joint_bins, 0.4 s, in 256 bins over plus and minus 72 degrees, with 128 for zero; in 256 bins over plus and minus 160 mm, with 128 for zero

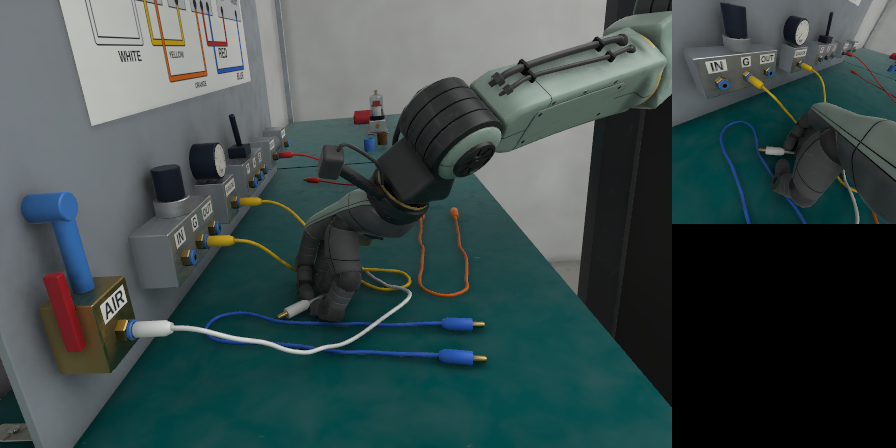R joints 18 -11 93 -39 -67 112, 427 -233 -2, 40 -9 -91, -35 -94 -6, 7, tips 22 38 129, 24 75 129, 8 53 90, -13 49 80. Torso joints 779. Base. Camera 721 157 280, -62 -71 -34, -73 68 -8

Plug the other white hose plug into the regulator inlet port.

128 128 128 129 128 127 2 128 133 128 129 124 128 128 128 128 128 128 128 128 128 128 128
